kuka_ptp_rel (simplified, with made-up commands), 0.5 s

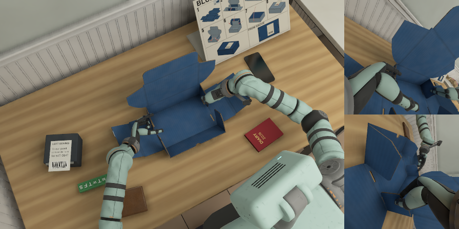R joints 49 39 -27 97 87 -77 -36, 585 -125 61, 49 -1 -87, 2 100 0, 0, tips 13 35 104, 14 45 105, 6 37 53. L joints 38 45 -28 95 103 -40 67, 571 103 96, -7 -98 -17, -95 2 31, 52, tips 13 5 105, 13 -83 105, 5 -37 63. Torso joints 196. Base. Camera 80 271 1323, 37 -18 -91, -47 -88 -2

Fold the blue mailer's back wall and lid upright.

R: PTP_REL {A1 0.19, A2 -0.22, A3 -0.02, A4 -0.60, A5 0.09, A6 0.00, A7 -0.33}
L: PTP_REL {A1 -0.55, A2 -1.99, A3 -0.24, A4 -2.26, A5 0.58, A6 0.31, A7 -3.17}
L: GRIP(52.3)
L: SET_index({index_x -1.0, index_y -3.0, index_z -0.9})
